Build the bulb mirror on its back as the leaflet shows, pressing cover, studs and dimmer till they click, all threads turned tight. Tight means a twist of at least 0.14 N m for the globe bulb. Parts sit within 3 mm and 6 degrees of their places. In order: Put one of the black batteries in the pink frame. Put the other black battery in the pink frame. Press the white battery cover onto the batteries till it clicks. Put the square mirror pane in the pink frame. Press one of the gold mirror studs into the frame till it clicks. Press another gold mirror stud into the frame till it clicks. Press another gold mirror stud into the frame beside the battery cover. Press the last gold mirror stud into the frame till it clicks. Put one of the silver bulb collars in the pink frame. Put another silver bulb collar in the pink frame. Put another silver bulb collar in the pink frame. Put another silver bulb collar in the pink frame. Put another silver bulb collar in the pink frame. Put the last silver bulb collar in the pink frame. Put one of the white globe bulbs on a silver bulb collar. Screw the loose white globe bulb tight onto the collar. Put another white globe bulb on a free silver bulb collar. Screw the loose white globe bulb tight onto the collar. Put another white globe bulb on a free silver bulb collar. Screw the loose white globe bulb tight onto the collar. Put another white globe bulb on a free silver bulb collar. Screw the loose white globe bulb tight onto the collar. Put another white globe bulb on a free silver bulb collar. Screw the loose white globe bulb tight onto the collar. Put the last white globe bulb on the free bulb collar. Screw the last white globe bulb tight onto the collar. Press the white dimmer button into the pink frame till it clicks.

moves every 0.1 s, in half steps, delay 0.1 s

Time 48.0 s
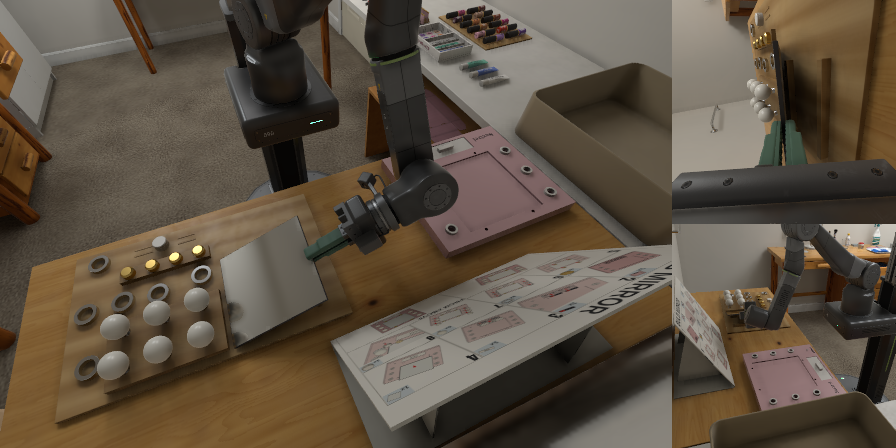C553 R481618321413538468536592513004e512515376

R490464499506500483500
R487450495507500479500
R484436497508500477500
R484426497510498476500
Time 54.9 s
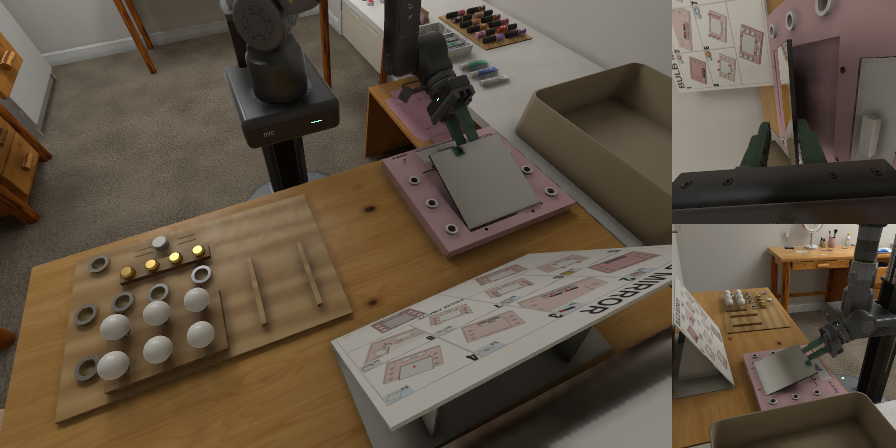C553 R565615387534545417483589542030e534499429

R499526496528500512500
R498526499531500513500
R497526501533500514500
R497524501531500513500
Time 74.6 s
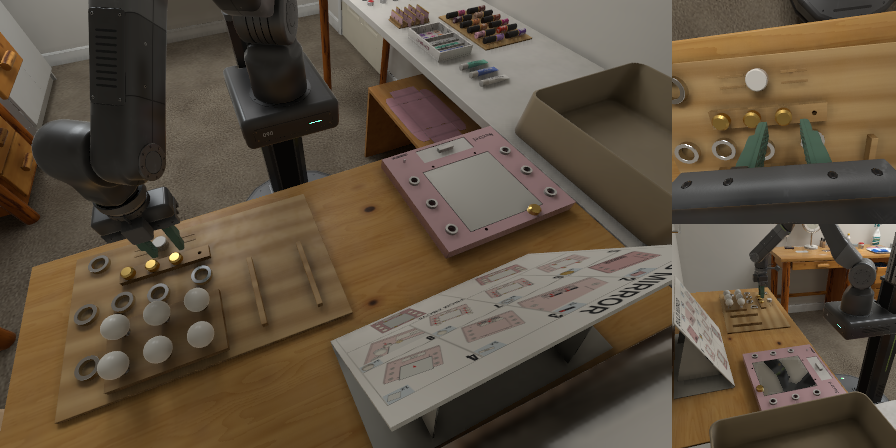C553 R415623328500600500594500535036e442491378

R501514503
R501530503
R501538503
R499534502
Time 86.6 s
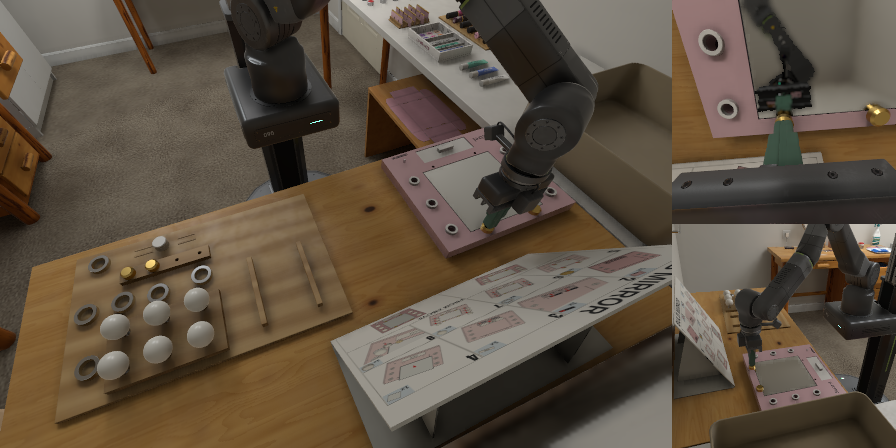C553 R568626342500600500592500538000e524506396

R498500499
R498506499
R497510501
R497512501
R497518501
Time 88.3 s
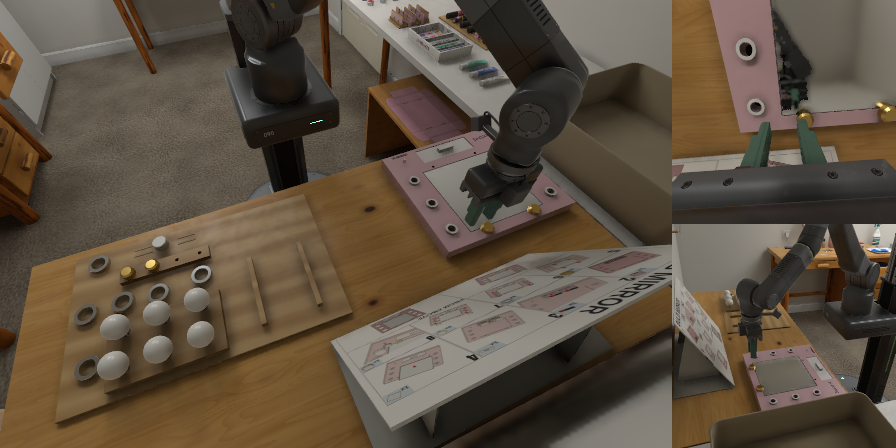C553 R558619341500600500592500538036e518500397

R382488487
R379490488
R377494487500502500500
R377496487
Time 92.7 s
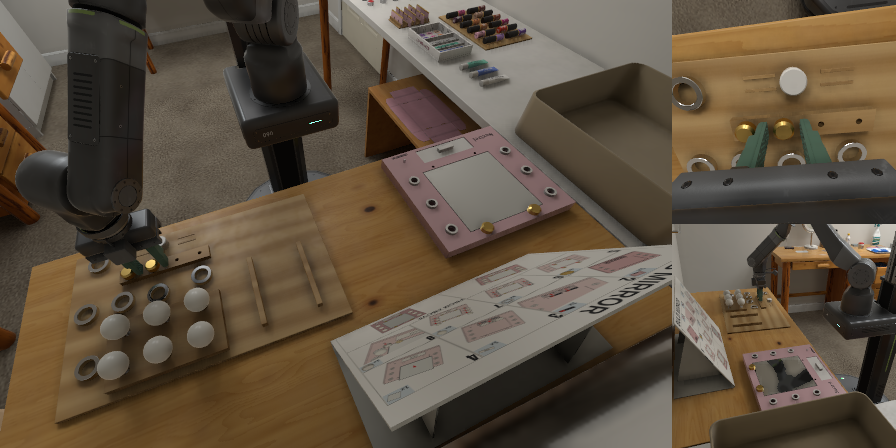C553 R405632324500600500594500535036e434499371

hold
R501498503
hold
hold
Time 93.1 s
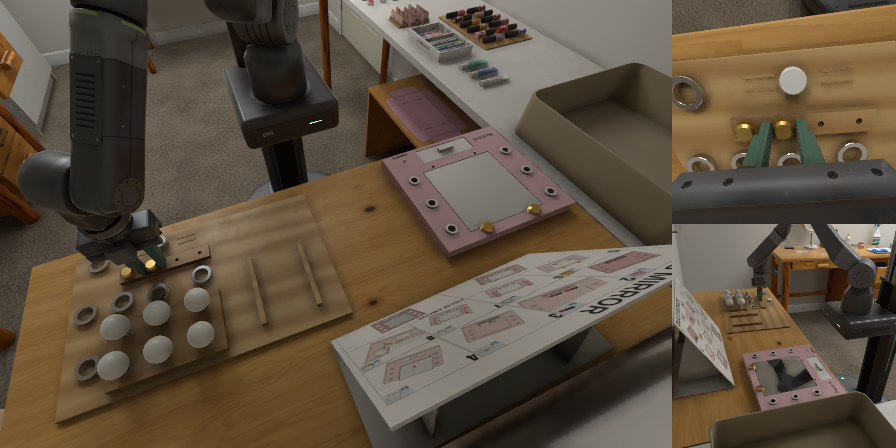C553 R405632324500600500594500535023e435499371

hold
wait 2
R501482503
R501462503
R509440505
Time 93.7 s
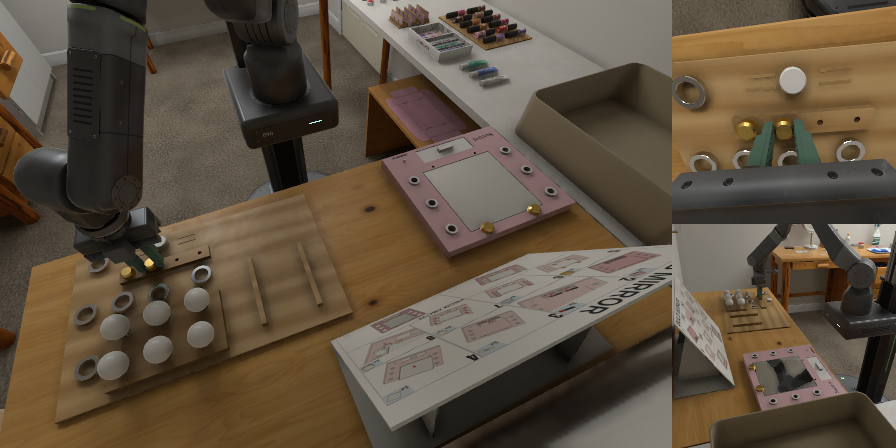C553 R405630324500600500594500535022e435498372

R523430512
R559442527
R591464542
R608476548
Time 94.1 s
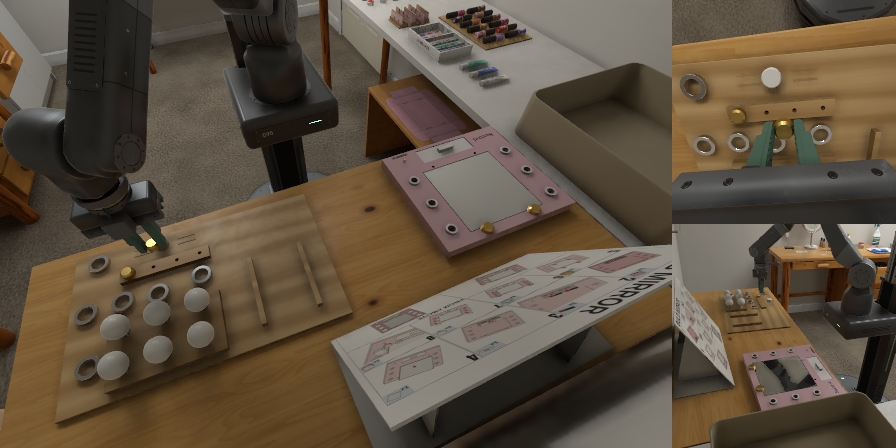C553 R414617328499600500594501535022e440489380

R611482551
R611488551
R611492551
R611494551
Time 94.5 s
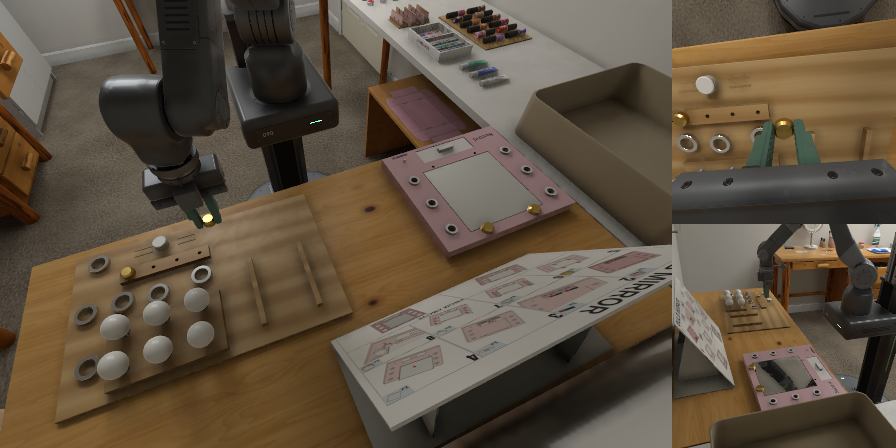C553 R438614338499600500594501535022e454481389

R611496551499498497500
R611500551
R611500551
R613498552
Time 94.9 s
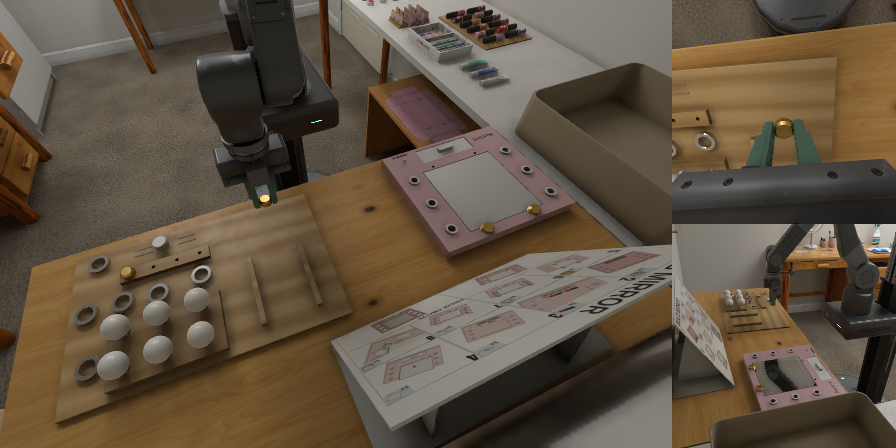C553 R463614349499600499593501536022e467477397

R613498552
R612500549
R612500549
R612500549
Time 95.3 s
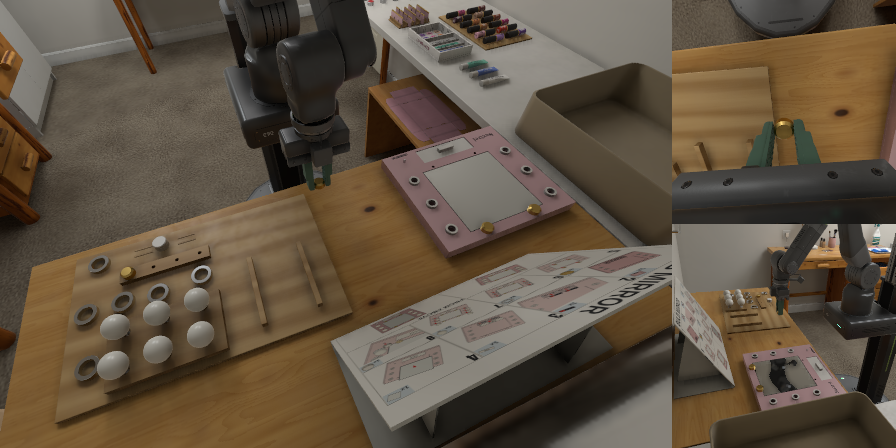C553 R488614360499600499593501536022e479475405

R614500550501498498500
R614500550
R611498551
R612498549
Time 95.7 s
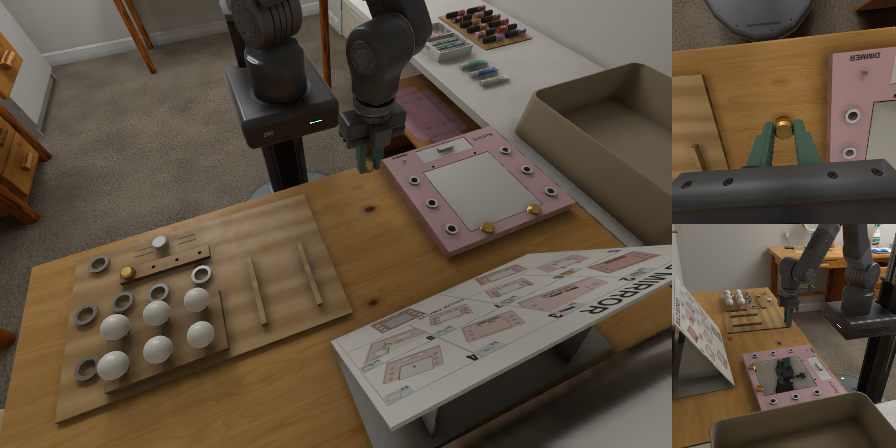C553 R513614371499600499593501537022e491475413

R612500549
R614500550
R615500548
R613500547503498499500
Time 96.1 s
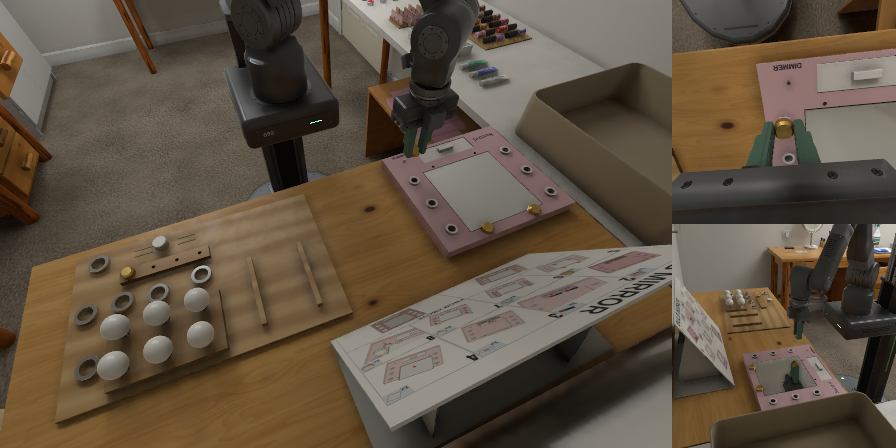C553 R538614382499600499593501537022e502478420

R612498549
R610500549
R603506546
R586516538
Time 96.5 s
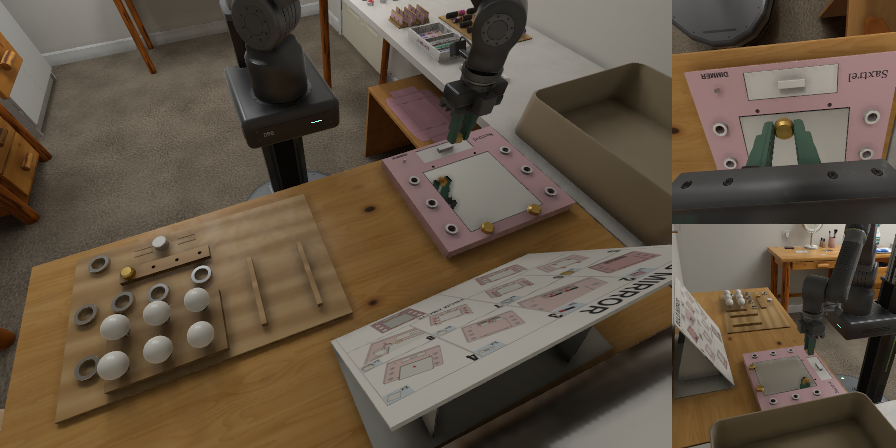C553 R563614393499600500593501538022e514483426

R566524529
R544524519
R526520511
R511510506
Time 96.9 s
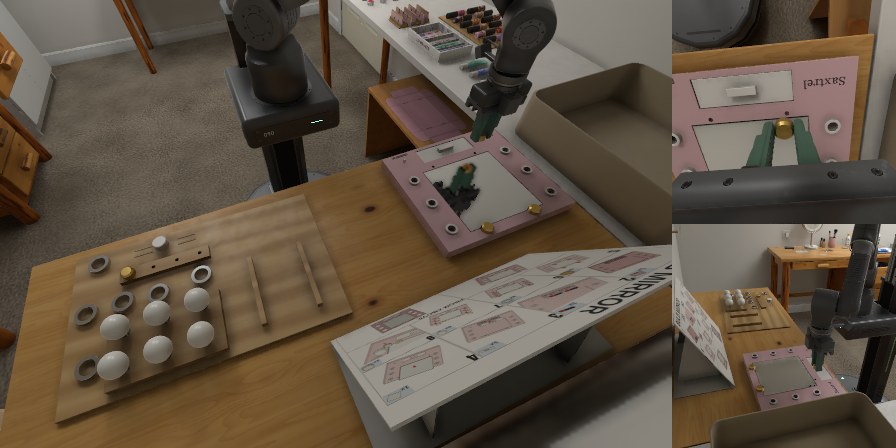C553 R576619398499600500593500538022e524489429

hold
hold
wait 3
R496498499
R494498498
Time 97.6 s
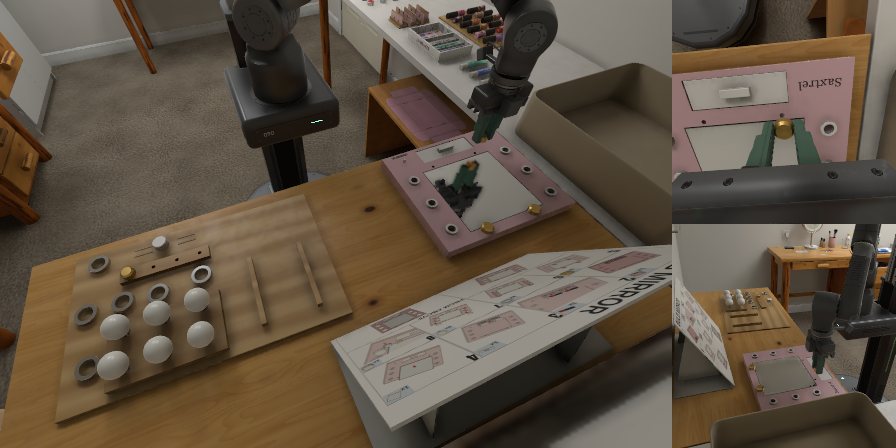C553 R577620399500600500593500538022e526491430

hold
hold
hold
R497512501
R497526501
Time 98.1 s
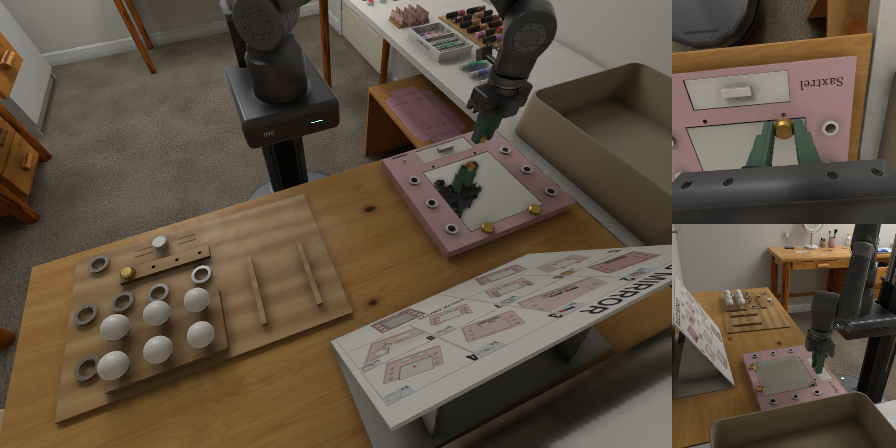C553 R576620398500600500593500538022e525491429

R498530499
R498526499498498499500
R496518499
R496512501
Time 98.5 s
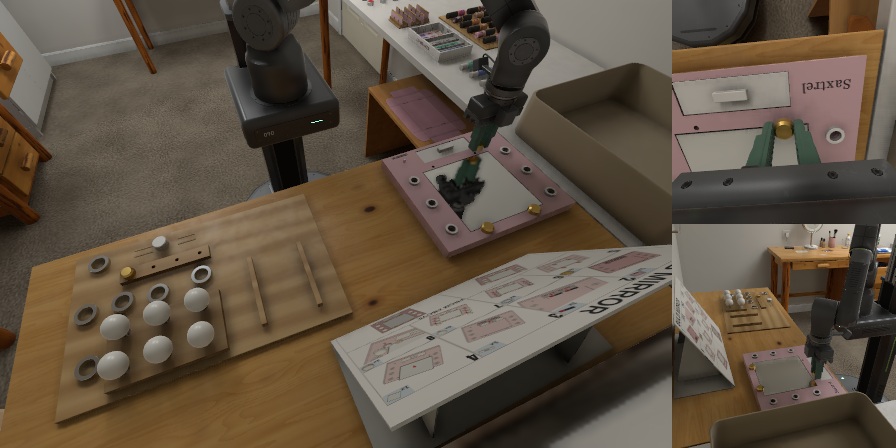C553 R576626398500600500592500538022e529494429

R497508501
R497506501
hold
hold
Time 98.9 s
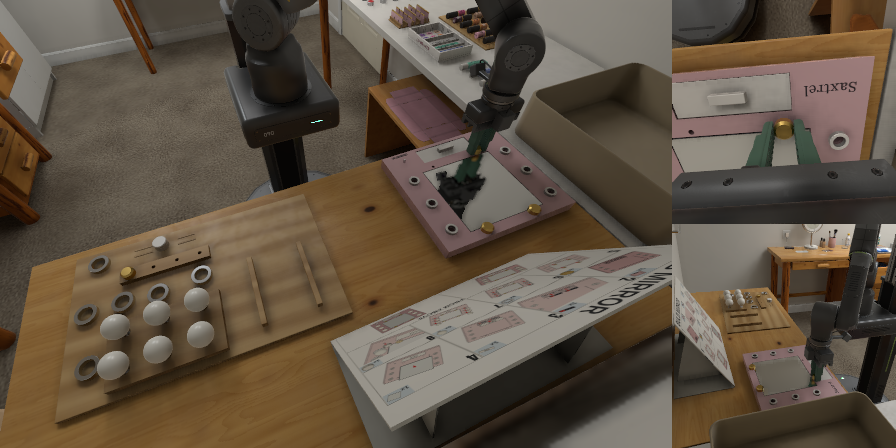C553 R576629398500600500592500538022e530495428

hold
R499500502
R499502502500500500514
hold
hold
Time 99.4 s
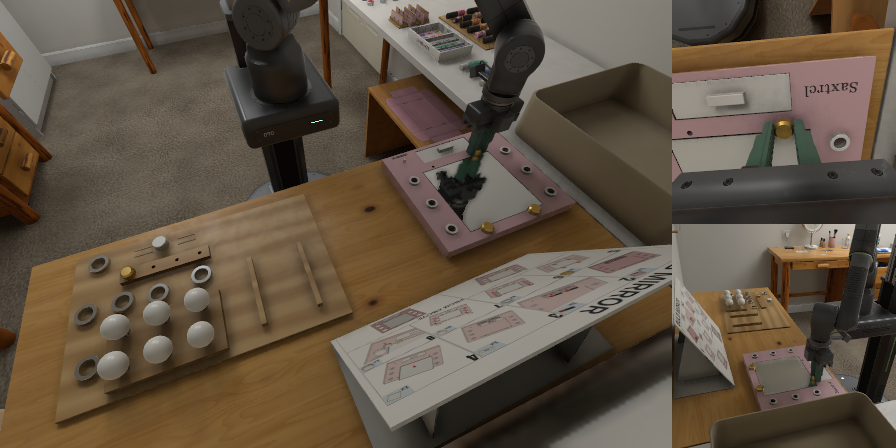C553 R576629398500600499592500538024e530496428

hold
R498498499
R498494499
R498488499
R497484501
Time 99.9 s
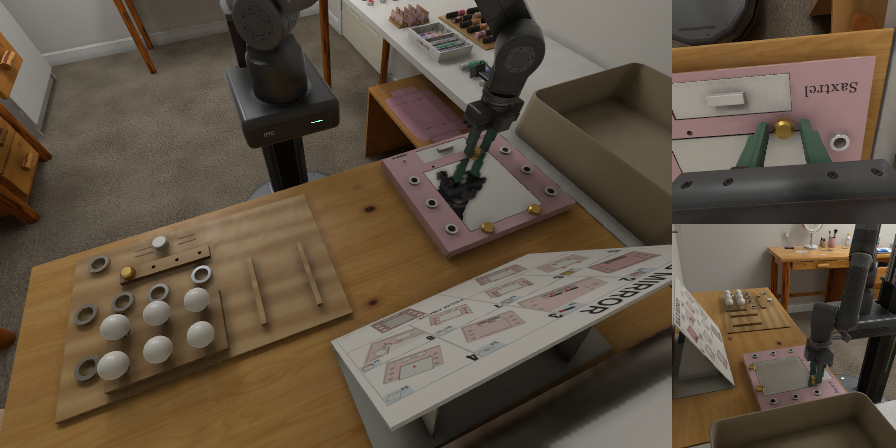C553 R576629398500600500592500538036e530495428

R497482501
R497488501
hold
hold
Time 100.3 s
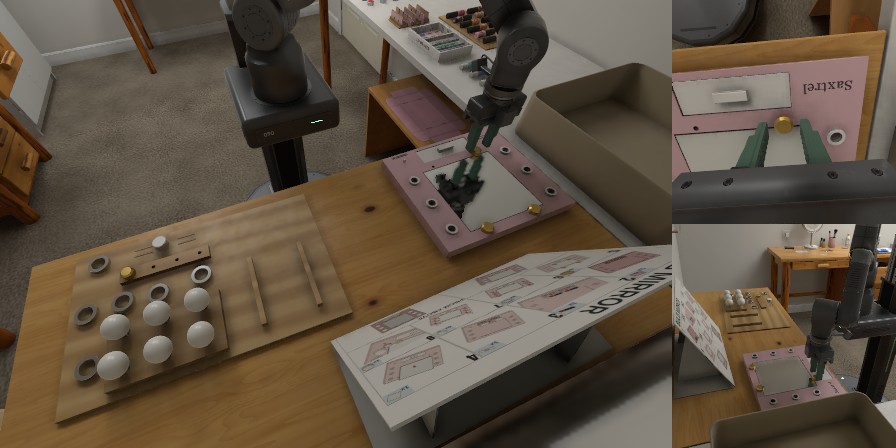C553 R576626398500600500592500538036e529494429

R498498499500500500464
hold
hold
hold
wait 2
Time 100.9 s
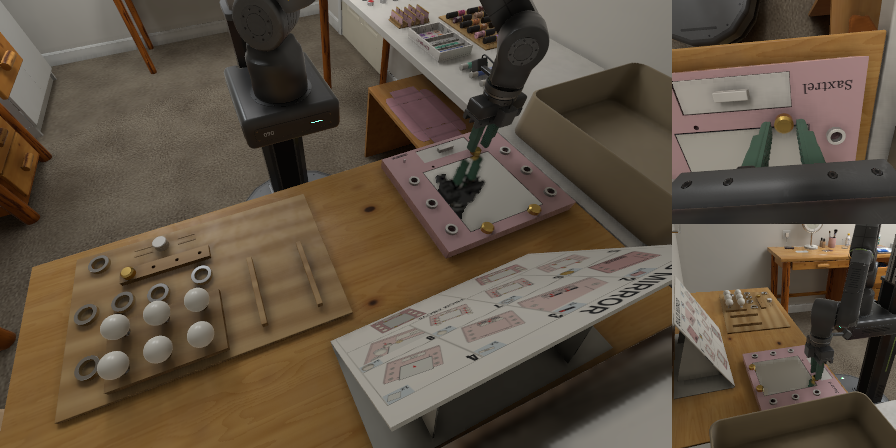C553 R576626398500600500592501538017e529494429

hold
hold
R497502501
R497508501
R497514501
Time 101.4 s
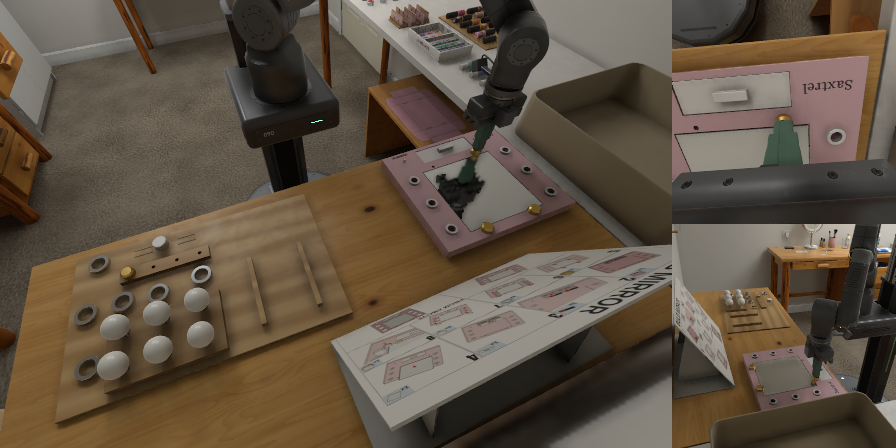C553 R576626398500600500592501538000e529494429

R497514501
R497522501
R498528499
R498528499
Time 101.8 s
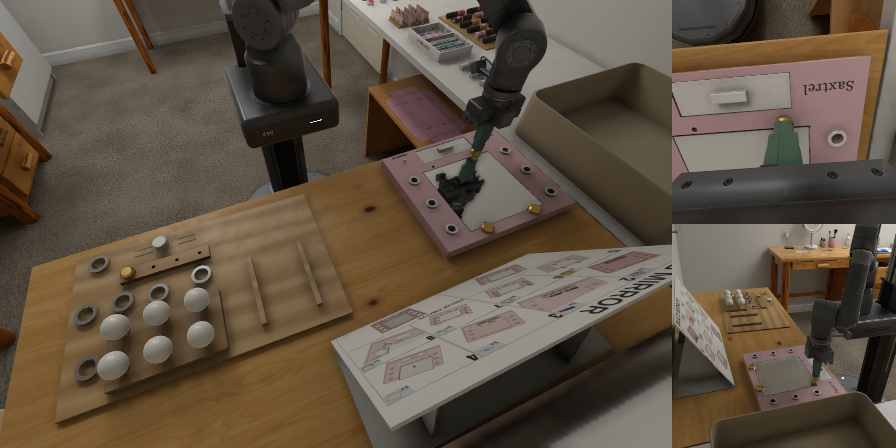C553 R576627398500600499592500538000e529494428

R498528499
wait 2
R498514499
R498498499
R496482499
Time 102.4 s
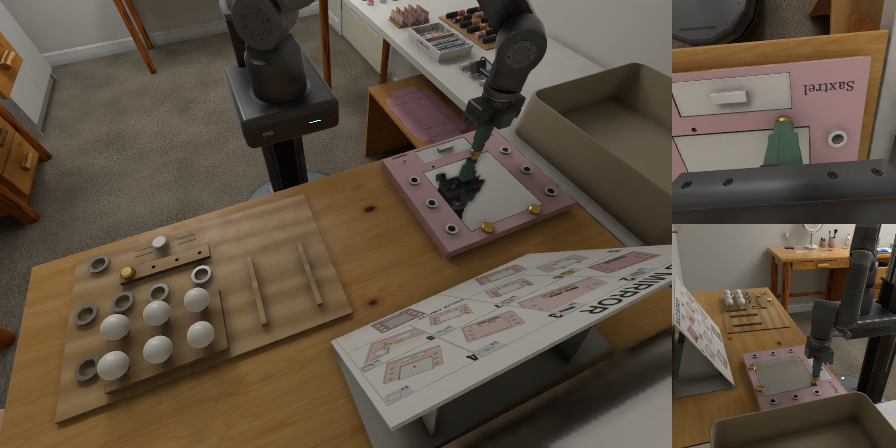C553 R576627398500600500592500538000e529495428

R489466496501500498536
R462462487
R435468473
R412476461
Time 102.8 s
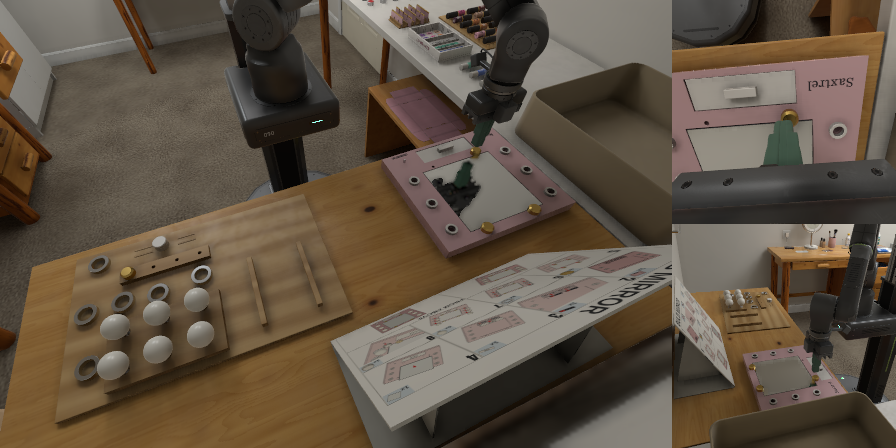C553 R573622397500600500592500538004e524490428

R395482455500502500500
R385486452
R385490452
R385494452
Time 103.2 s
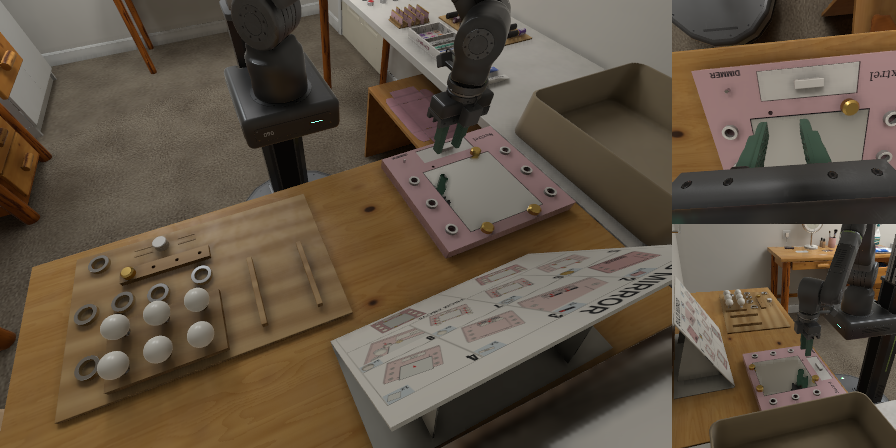C553 R551618387501600500593499538036e512482423

R386498450
R384498449
R384500449499502502500
R386500450
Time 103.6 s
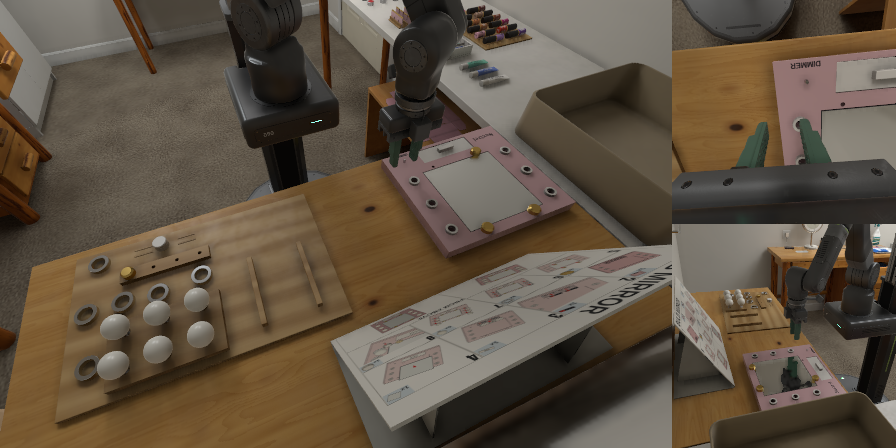C553 R526617377501600501593499538036e500478416

R385500452
R384498451
R384498449
R384500449
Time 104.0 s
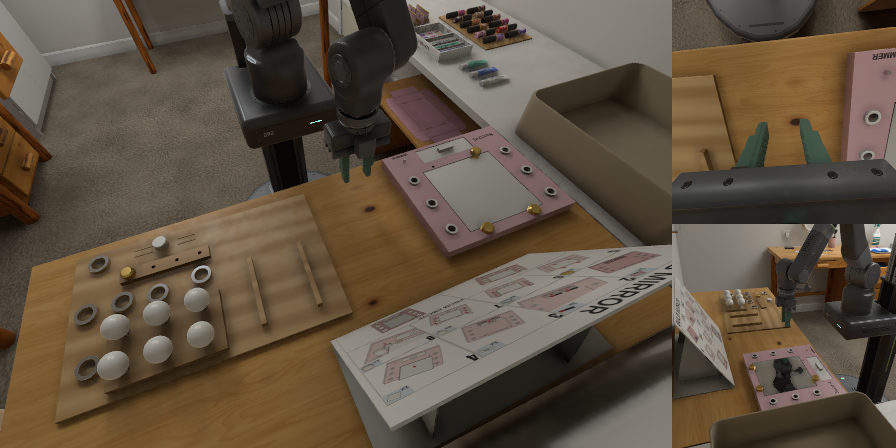C553 R500617366501600501593499537036e488476407

R386500450
R386500450
R387500448499502502500
R385498447
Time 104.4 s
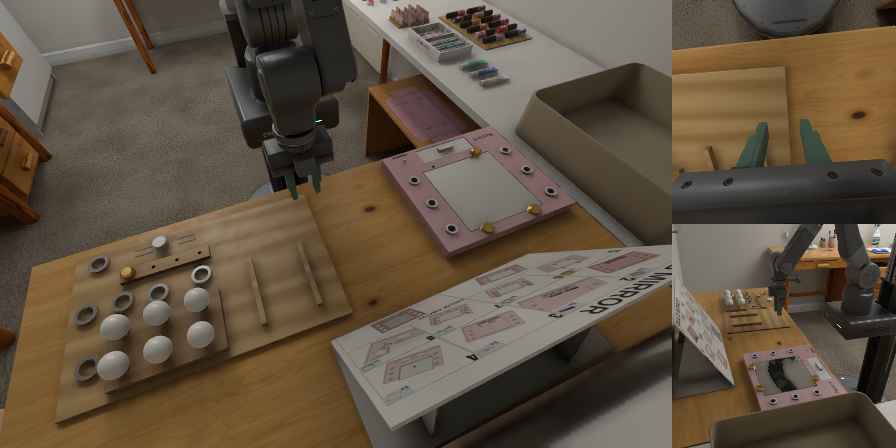C553 R475617355501600501593499537036e475477399

R384498449
R386500450
R387500448
R385500447
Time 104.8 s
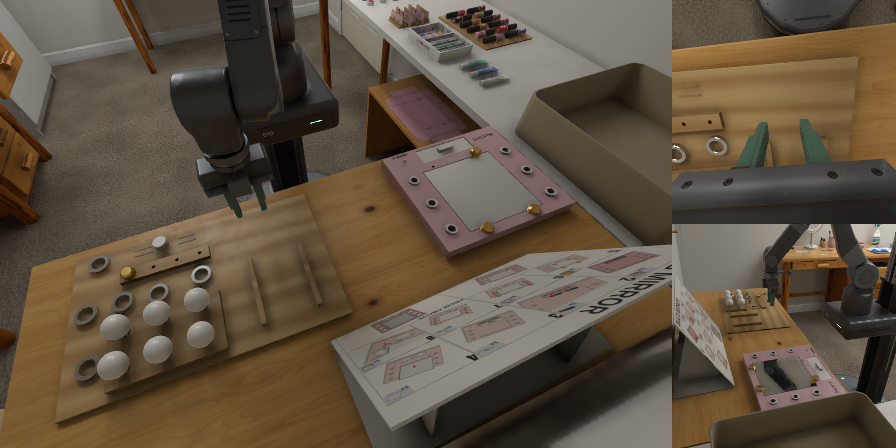C553 R450617344501600501593499536036e461479392

R384498449
R386498450499502502500
R388500451
R388502451
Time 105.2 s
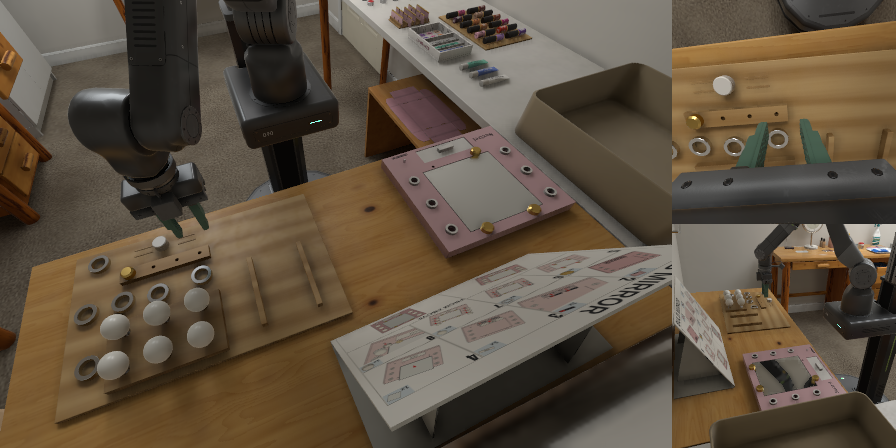C553 R424617333501600501594499535036e447485384

R394504453
R412514461
R433524473
R455524482
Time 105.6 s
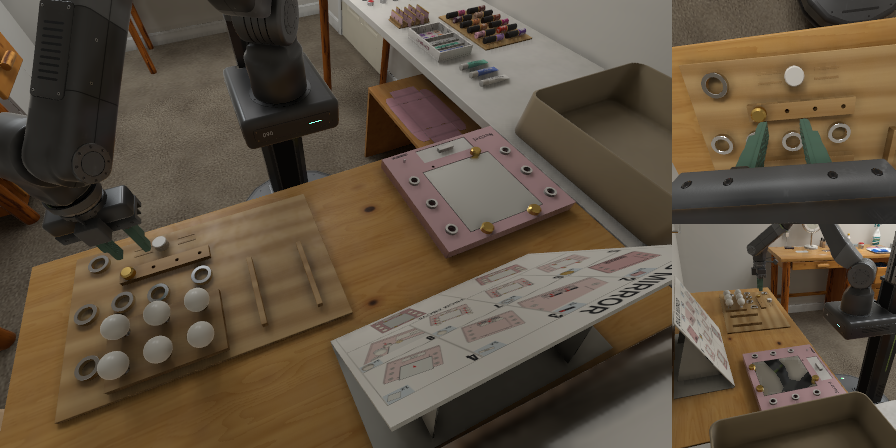C553 R401619323501600501594499535036e434493377

R472520488
R489510494
hold
hold
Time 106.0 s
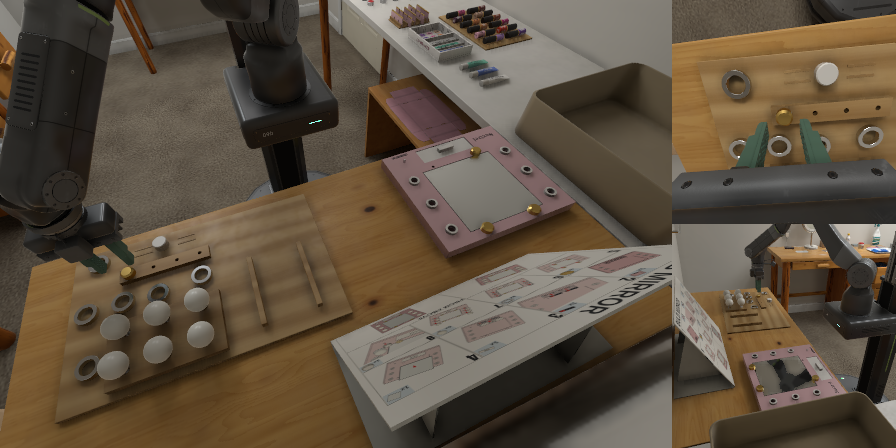C553 R394623320500600501594499535036e430498374

hold
R499498502
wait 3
R503498503
R505498504
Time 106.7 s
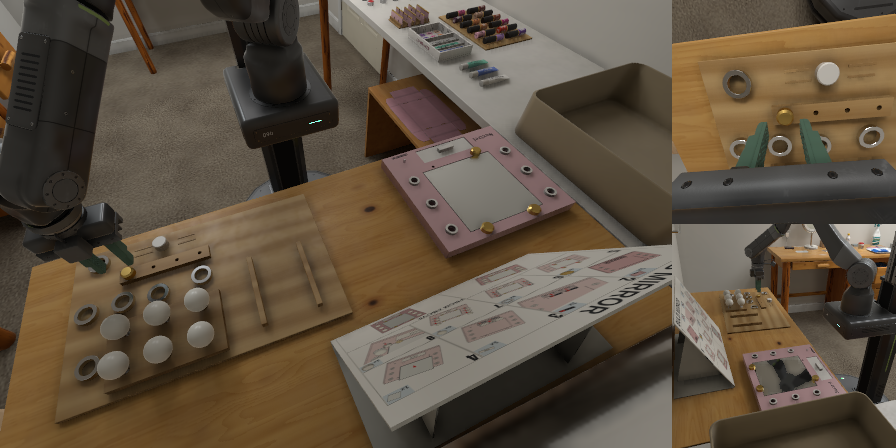C553 R394623320500600500594500535036e430498374

hold
hold
hold
R501514503
R501530503
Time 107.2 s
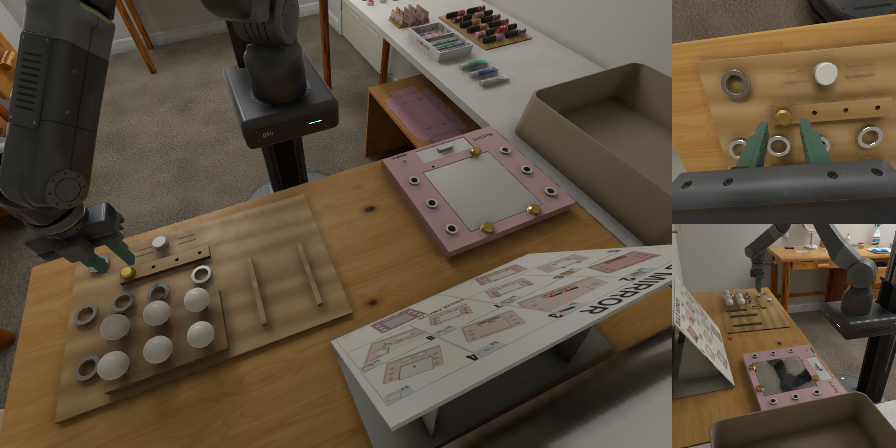C553 R395623320500600500594500535036e430498374

R499538502
R499536502
R501522503
R501508503
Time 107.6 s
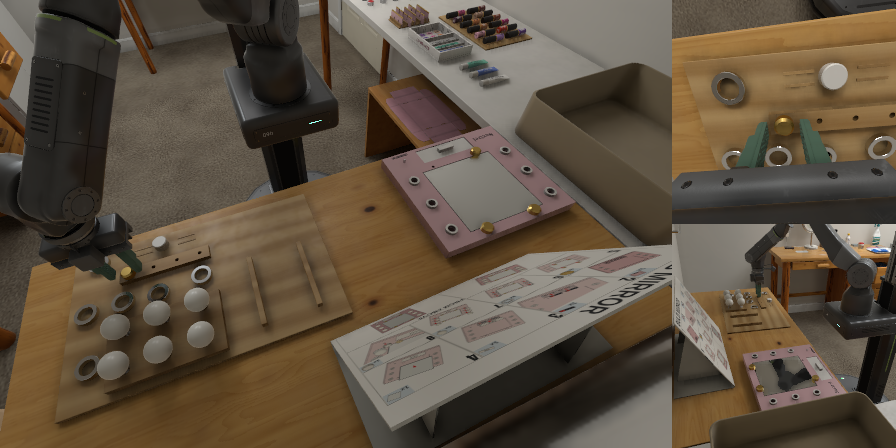C553 R394631320500600500594500535036e429502370

hold
hold
R502498501498500499464
hold
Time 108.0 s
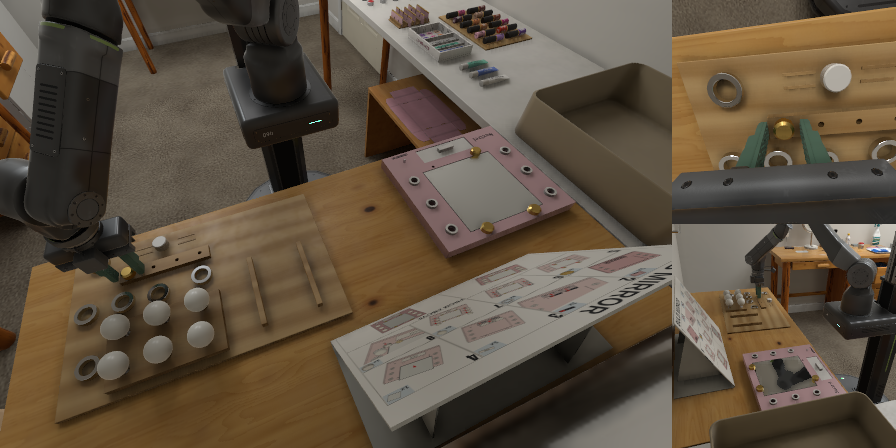C553 R394632320500600500594500535036e429503370

hold
hold
hold
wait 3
R499480502
